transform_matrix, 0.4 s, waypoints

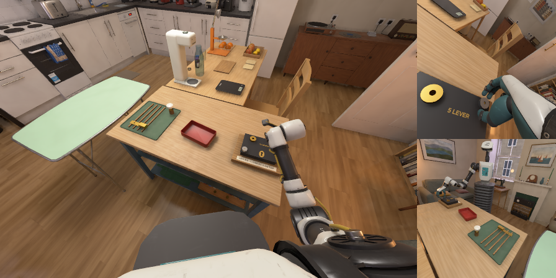R 489 -430 840, 0 1 -100, 79 -61 0, 32, tips 15 23 124, 24 70 125, 6 70 125, -10 40 66, -21 39 59. Base. Head -8 49. Camera 90 -15 1425, 61 -8 -78, -13 -99 0
matrix: 0.613 0.790 0.004 0.489 0.790 -0.613 0.005 -0.430 0.007 0.000 -1.000 0.840; gripper: 0.032; thumb: 0.015 0.023 0.124; index: 0.024 0.070 0.125; middle: 0.006 0.070 0.125; ring: -0.010 0.040 0.066; little: -0.021 0.039 0.059
base: 0.000 0.000 0.000
head: -0.133 0.854

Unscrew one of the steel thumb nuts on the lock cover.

matrix: 0.994 -0.107 -0.004 0.489 -0.107 -0.994 0.001 -0.429 -0.004 -0.001 -1.000 0.838; gripper: 0.024; thumb: 0.015 0.028 0.124; index: 0.024 0.066 0.125; middle: 0.006 0.066 0.125
